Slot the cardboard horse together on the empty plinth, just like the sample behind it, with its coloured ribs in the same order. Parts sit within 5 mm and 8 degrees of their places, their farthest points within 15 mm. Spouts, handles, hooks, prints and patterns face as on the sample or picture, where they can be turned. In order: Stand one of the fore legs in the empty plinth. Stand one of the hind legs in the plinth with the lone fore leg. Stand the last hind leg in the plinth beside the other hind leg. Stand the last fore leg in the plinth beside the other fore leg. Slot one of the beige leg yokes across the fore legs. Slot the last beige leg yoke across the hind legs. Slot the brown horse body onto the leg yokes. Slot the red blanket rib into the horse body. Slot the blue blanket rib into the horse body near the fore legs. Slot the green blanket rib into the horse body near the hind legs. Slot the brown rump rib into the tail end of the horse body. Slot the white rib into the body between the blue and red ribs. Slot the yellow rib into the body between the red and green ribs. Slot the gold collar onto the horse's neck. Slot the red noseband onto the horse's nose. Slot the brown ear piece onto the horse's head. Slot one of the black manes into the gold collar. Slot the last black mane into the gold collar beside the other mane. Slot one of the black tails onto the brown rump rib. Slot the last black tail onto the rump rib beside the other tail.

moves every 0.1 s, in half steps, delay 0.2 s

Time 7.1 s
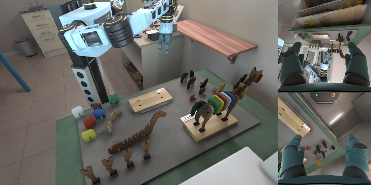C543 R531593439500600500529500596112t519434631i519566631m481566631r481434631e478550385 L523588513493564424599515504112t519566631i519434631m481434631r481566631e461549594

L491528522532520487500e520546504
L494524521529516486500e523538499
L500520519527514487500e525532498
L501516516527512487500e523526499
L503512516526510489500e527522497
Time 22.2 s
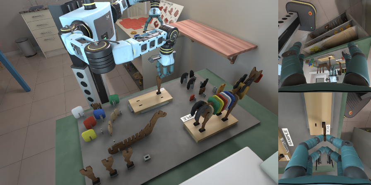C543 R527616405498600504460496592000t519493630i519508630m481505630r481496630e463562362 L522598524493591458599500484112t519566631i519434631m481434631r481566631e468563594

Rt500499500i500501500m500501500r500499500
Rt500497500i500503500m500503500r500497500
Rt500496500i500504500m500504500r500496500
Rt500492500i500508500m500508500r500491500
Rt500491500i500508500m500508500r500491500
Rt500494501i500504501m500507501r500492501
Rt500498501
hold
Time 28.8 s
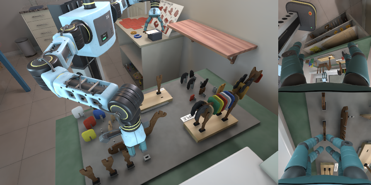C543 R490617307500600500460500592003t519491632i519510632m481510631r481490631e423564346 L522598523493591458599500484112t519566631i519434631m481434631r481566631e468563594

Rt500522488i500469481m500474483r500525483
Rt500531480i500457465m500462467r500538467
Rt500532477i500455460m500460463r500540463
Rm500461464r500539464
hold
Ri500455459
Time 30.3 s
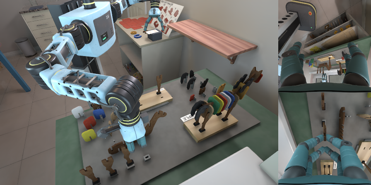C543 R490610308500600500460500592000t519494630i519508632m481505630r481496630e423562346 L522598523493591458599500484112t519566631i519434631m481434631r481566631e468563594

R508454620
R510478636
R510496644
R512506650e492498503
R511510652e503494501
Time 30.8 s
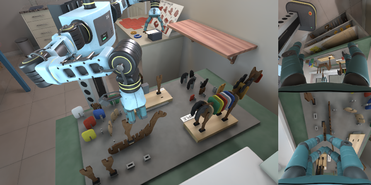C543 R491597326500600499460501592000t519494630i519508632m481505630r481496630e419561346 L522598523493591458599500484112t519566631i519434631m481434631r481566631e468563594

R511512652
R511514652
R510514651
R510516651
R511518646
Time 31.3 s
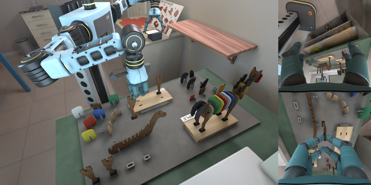C543 R494599354500600499460501592000t519494630i519508632m481505630r481496630e419560346 L522598523493591458599500484112t519566631i519434631m481434631r481566631e468563594

R511522640t500530479
R509530628
R508538611e558500510
R504544581e543502509
R500544551
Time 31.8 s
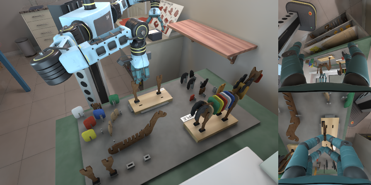C543 R496602382500600499460501592000t519494630i519508632m481505630r481496630e429560347 L522598523493591458599500484112t519566631i519434631m481434631r481566631e468563594

R498532524
hold
hold
hold
hold
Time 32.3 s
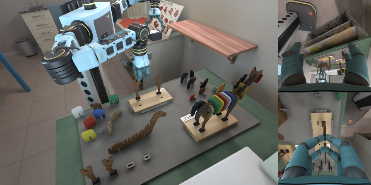C543 R497610392500600500460500592000t519494630i519508632m481505630r481496630e435560348 L522598523493591458599500484112t519566631i519434631m481434631r481566631e468563594

R498500501
hold
hold
R497502499
hold
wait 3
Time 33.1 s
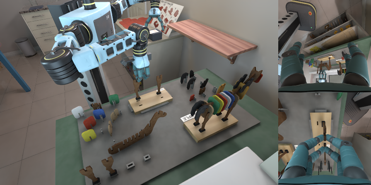C543 R497610392500600500460500592000t519494630i519508632m481505630r481496630e435560348 L522598523493591458599500484112t519566631i519434631m481434631r481566631e468563594

R495502504
R494506508503500501500
R494506508
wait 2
Rt500530480i500455458
hold
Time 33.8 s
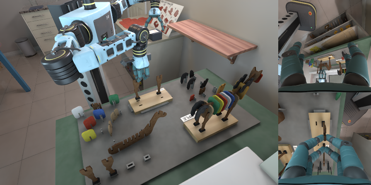C543 R496611393499600501460499592000t519494630i519508632m481505630r481496630e435561348 L522598523493591458599500484112t519566631i519434631m481434631r481566631e468563594

hold
R498502501
R498506501503500501500
R498510501
R498512501
R498514501
R499514498
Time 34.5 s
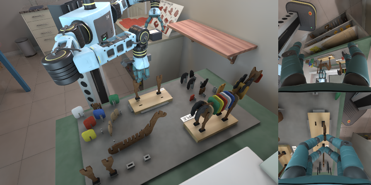C543 R496612394499600502460498592000t519494630i519508632m481505630r481496630e435561348 L522598523493591458599500484112t519566631i519434631m481434631r481566631e468563594

R499514496503500501500
R500514494504500501500
R500514494504500501500
R500514494504500501500
R500510494504500501500
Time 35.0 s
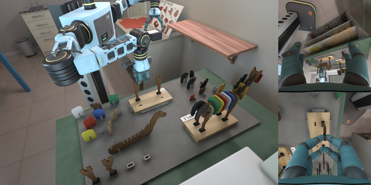C543 R497615393498600503460496592000t519494630i519508632m481505630r481496630e435562348 L522598523493591458599500484112t519566631i519434631m481434631r481566631e468563594

hold
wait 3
Rt500516491i500472483m500477485r500523485
Rt500499500i500500501m500501500r500501500
Rt500498500i500502500m500502500r500498500
Rt500496500i500504500m500504500r500496500
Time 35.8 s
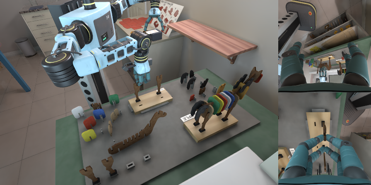C543 R497616392498600506460494592000t519493630i519508632m481505630r481495630e434563348 L522598523493591458599500484112t519566631i519434631m481434631r481566631e468563594

Rt500492500i500509499m500508500r500491500
Rt500490500i500509498m500508500r500491500
Rt500494500i500506499
Ri500502499m500504500r500495500
hold
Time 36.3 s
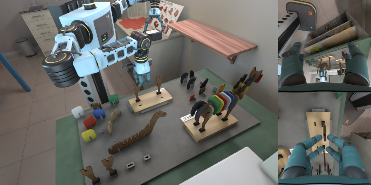C543 R497617392498600506460494592015t519485631i519516632m481512630r481488631e434563347 L522598523493591458599500484112t519566631i519434631m481434631r481566631e468563594

Ri500499500
hold
Rm500501501
R498500501
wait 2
R497484499i500501500m500501500r500499500
R496468495
R493444479
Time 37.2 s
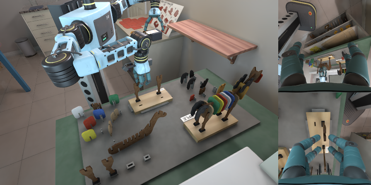C543 R497617392498600506460494592019t519482631i519517631m481517631r481483631e434563348 L522598523493591458599500484112t519566631i519434631m481434631r481566631e468563594

R487432460
R479442425498500501500
R469464396
R464486373498500501500
R461500363497500499500
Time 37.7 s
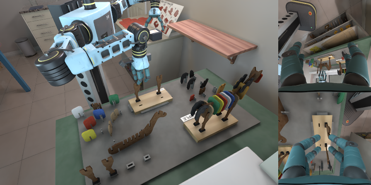C543 R495607385498600505460494592020t519482631i519518631m481518631r481482631e430561347 L522598523493591458599500484112t519566631i519434631m481434631r481566631e468563594

R460508362496500499500
R460510362
R460512362496500499500
R459512360496502499500
R461512359
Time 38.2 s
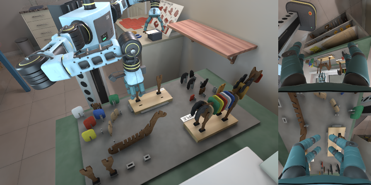C543 R489607359498600505460495592020t519482631i519518631m481518631r481482631e416562346 L522598523493591458599500484112t519566631i519434631m481434631r481566631e468563594

R459512360496502499500
R459512360496500499500
R459510360493500498500
R459510360
R462512361
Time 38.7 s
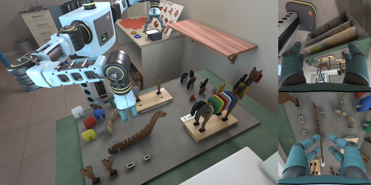C543 R482609332499600504461496592020t519482631i519518631m481518631r481482631e408563346 L522598523493591458599500484112t519566631i519434631m481434631r481566631e468563594

R463510371
R468510384496500499500
R474508410
R480506433
R489502460496500499500
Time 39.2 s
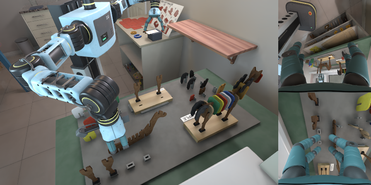C543 R475611307500600502461498592020t519482631i519518631m481518631r481482631e410564346 L522598523493591458599500484112t519566631i519434631m481434631r481566631e468563594

hold
hold
hold
hold
hold
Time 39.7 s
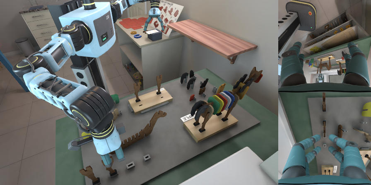C543 R473612300500600500461500592020t519482631i519518631m481518631r481482631e413564346 L522598523493591458599500484112t519566631i519434631m481434631r481566631e468563594

hold
hold
R499498503
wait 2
R499512503
R499526504500498500500
R499534504
R497532503
R499522503
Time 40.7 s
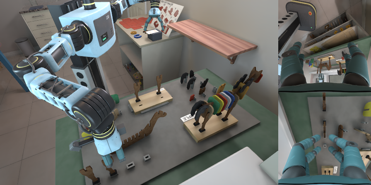C543 R474614300500600500460500592020t519482631i519518631m481518631r481482631e413564346 L522598523493591458599500484112t519566631i519434631m481434631r481566631e468563594

hold
hold
R498500501t500504500i500496500m500495500r500504500
R498498501
Ri500496500m500495500
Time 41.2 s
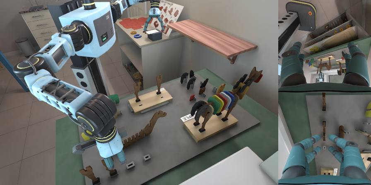C543 R474617300500600500460500592020t519482631i519518631m481518631r481482631e412565346 L522598523493591458599500484112t519566631i519434631m481434631r481566631e468563594

Rt500504500i500496500m500495500r500504500
Rt500504500i500496500m500495500r500504500
Rt500504500i500496500m500495500
Rt500504500i500496500m500495500r500504500
Rt500504500i500496500m500495500r500504500
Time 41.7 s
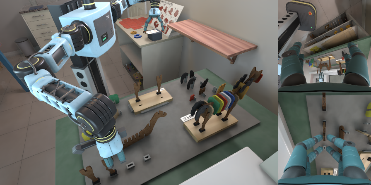C543 R473617300500600500460500592007t519489631i519512631m481511631r481488631e412565346 L522598523493591458599500484112t519566631i519434631m481434631r481566631e468563594

Rt500504500i500495500m500495500r500504500
Rt500499500i500501500r500504500
Rr500504501
Rt500507497i500490495m500490495r500508496
Rt500520490i500471483m500473482r500525484
Rt500529481i500459468m500460465r500538467
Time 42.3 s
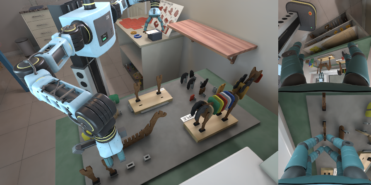C543 R473617300500600500460500592005t519490631i519511632m481506632r481492631e412565346 L522598523493591458599500484112t519566631i519434631m481434631r481566631e468563594

Rt500530478i500456462m500458460r500541463
Rt500529479m500459461r500540464
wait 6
R499482503
R499462503
R501434510
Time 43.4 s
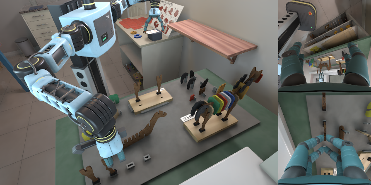C543 R473617300500600500460500592000t519494630i519508630m481504631r481495630e412565346 L522598523493591458599500484112t519566631i519434631m481434631r481566631e468563594

R503414522
R513406544
R521412569
R530432595
R538454618
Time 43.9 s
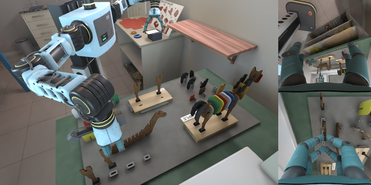C543 R475604304500600500460500592000t519494630i519508630m481504631r481495630e412563346 L522598523493591459599500484112t519566631i519434631m481434631r481566631e468563594

R541480634
R543496642
R545508645
R545512647
R546514649
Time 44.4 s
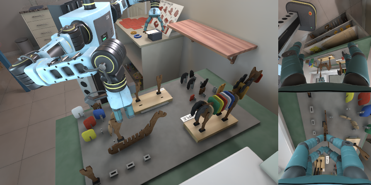C543 R482597327500600499460501592000t519494630i519508630m481504631r481495630e411562346 L522598523493591459599500484112t519566631i519434631m481434631r481566631e468563594

R546514649e540498499
R546514649e552498499
R545514647e561498501
R543518642e568500502
R541522636502500499500e576500506
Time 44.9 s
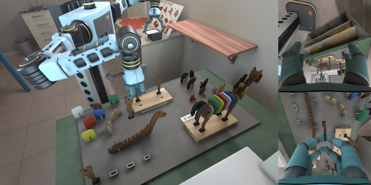C543 R491600355500600499460501592000t519494630i519508630m481504631r481495630e416562346 L522598523493591459599500484112t519566631i519434631m481434631r481566631e468563594

R538530625
R532538609
R523544581
R515544550
R506532525
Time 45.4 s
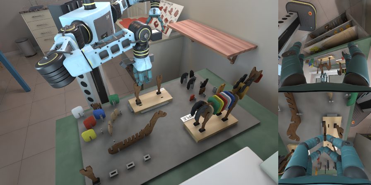C543 R499605379500600499460501592000t519494630i519508630m481504631r481495630e430563347 L522598523493591458599500484112t519566631i519434631m481434631r481566631e468563594

R501520510
hold
hold
hold
hold
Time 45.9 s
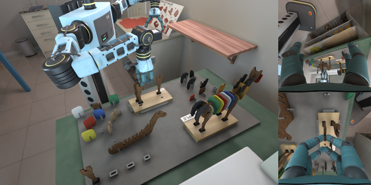C543 R501610384500600500460500592000t519494630i519508630m481504631r481495630e434565347 L522598523493591458599500484112t519566631i519434631m481434631r481566631e468563594

R495502504
R492506509
hold
hold
hold
hold
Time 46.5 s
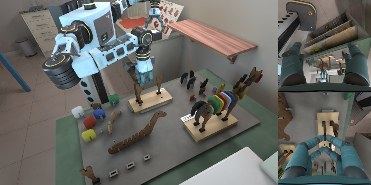C543 R500611385500600500460500592000t519494630i519508630m481504631r481495630e434565347 L522598523493591458599500484112t519566631i519434631m481434631r481566631e468563594

Rt500528481i500457461
hold
R497500499
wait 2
R497502499
R497506499
R497512499500502500500
R497514499
R497514499
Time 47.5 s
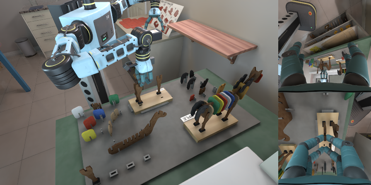C543 R500611385500600500460500592000t519494630i519508630m481504631r481495630e434565347 L522598523493591458599500484112t519566631i519434631m481434631r481566631e468563594

R499514498502500499500
R499514496503500501500
R500514494504500501500
R500514494505500503500
R500514494
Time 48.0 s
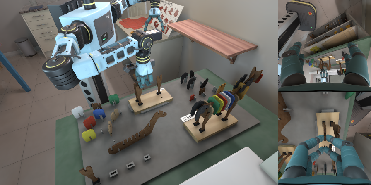C543 R500614384500600501461499592000t519494630i519508630m481504631r481495630e433566347 L522598523493591458599500484112t519566631i519434631m481434631r481566631e468563594

R501510496504500501500
R501506496
hold
hold
hold
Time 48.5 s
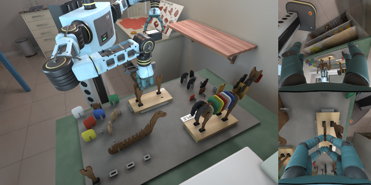C543 R501616383499600503461496592000t519494630i519508630m481504631r481495630e433567347 L522598523493591458599500484112t519566631i519434631m481434631r481566631e468563594

R497500499
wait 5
Rm500460461r500539464
Rm500461461r500538464
Rt500527482i500458463m500462463r500536466
Rt500514493i500476486m500480486r500519487
R498502501t500499500i500501500m500504500r500496500
Rt500498500i500502500m500507501r500494501
R498504501t500496500i500504500m500509501r500492501
Rt500494500i500505500m500512501r500491501
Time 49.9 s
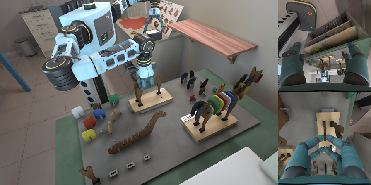C543 R501616383499600504461496592001t519492630i519510631m481505630r481492629e433567347 L522598523493591458599500484112t519566631i519434631m481434631r481566631e468563594

Rt500492501i500506500
Rt500495501i500503500m500506500
Rt500498501i500501500m500502500
Ri500499500r500500501
Rm500499500r500501500
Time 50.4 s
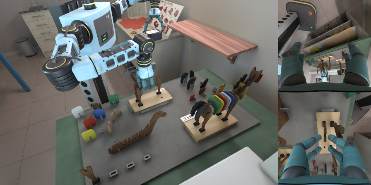C543 R501617383499600504461496592015t519485631i519516631m481517631r481483631e433567347 L522598523493591458599500484112t519566631i519434631m481434631r481566631e468563594

hold
Rr500501500
Rm500499500
Rr500501500
Rm500499500r500501500
Rm500499500r500501500
hold
R497488499
R496474499
R491452486
R481432468t500499500i500501500m500501500r500499500
R466436437t500497500i500503500m500503500r500497500
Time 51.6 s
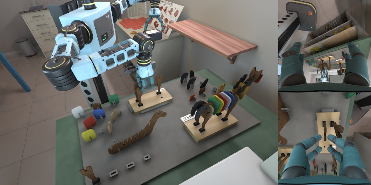C543 R500615383499600504461496592014t519485631i519515631m481515631r481485631e433566347 L522598523493591458599500484112t519566631i519434631m481434631r481566631e468563594

R452456406498500501500
R440480383m500502500r500498500
R433498370
R432506367
R432510367498500501500
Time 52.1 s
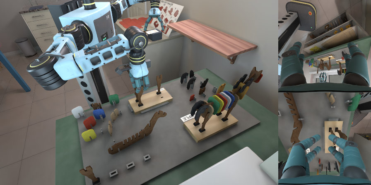C543 R493606368499600503461497592020t519482631i519518631m481518631r481482631e423564346 L522598523493591458599500484112t519566631i519434631m481434631r481566631e468563594

R432510367
R432510367496498499500
R431510365
R431510365
R431510365
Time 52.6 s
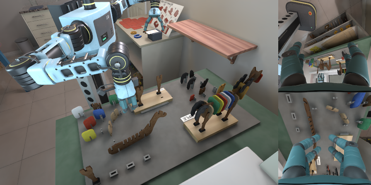C543 R481607342499600503460497592020t519482631i519518631m481518631r481482631e407563346 L522598523493591458599500484112t519566631i519434631m481434631r481566631e468563594

R431510365
R431510365496500499500
R432512367
R436510372
R439510381
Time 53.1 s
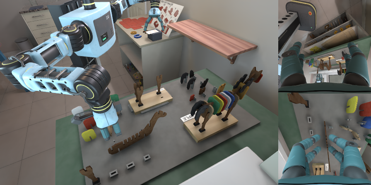C543 R468609316500600502460498592020t519482631i519518631m481518631r481482631e400563348 L522598523493591458599500484112t519566631i519434631m481434631r481566631e468563594

R450508401
R462506424496500499500
R475504451
hold
R492500490
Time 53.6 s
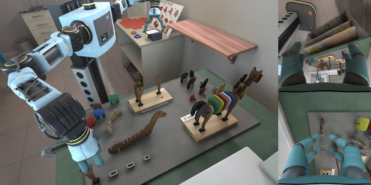C543 R458611295500600502460499592020t519482631i519518631m481518631r481482631e403563347 L522597523493591458599500484112t519566631i519434631m481434631r481566631e468563594

hold
hold
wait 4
R501498504
hold
hold
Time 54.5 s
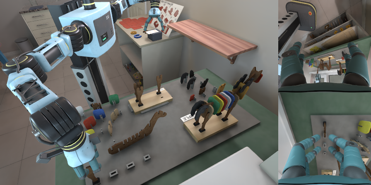C543 R457612293500600500460500592020t519482631i519518631m481518631r481482631e404563347 L522598523493591458599500484112t519566631i519434631m481434631r481566631e468563594

R499498503
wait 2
R499512503
R499526503
R499534503
R499532503
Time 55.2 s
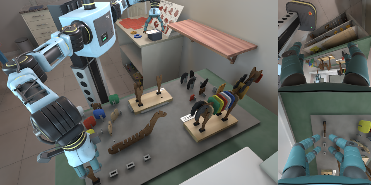C543 R457612293500600500460500592020t519482631i519518631m481518631r481482631e404563347 L522597523493591458599500484112t519566631i519434631m481434631r481566631e468563594

R498522501
hold
hold
Rt500505500i500495500m500495500r500505500
R499498503
